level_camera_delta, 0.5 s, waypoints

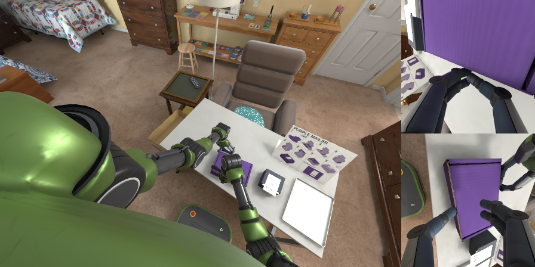R 154 863 278, 19 90 39, 38 -43 82, 43, tips 0 -31 145, 12 30 146, -12 30 146. L 214 942 440, 58 74 -33, -68 67 30, 0, tips 0 6 145, 12 -3 146, -12 -2 146. Base. Camera 1720, 0 84 54, 100 0 0

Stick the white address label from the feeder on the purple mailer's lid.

R500499501500500500501t500500500i500501500m500500500 L506477513t500499500i500502499m500501499 B500500500
